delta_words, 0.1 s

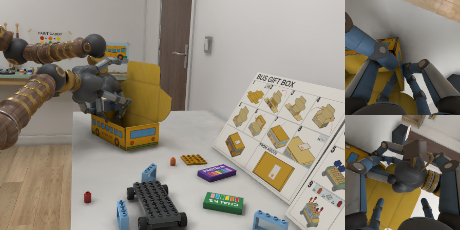R -231 197 1194, 37 21 90, 41 -91 5, 175, tips 0 -92 181, 103 0 179, 0 102 179, -103 0 179. L -221 326 1243, 19 98 8, -96 17 23, 12, tips 0 10 174, 27 -1 173, -1 -22 173, -11 0 174. Base. Camera 371, 1 23 97, 100 -6 0

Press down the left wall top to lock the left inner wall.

R right 2 down 15 tipright 1 open 14t500485496i500500500m500500500r500500500 L right 0 tipaway 0 close 12t500490492i496505498m489513492r523496483
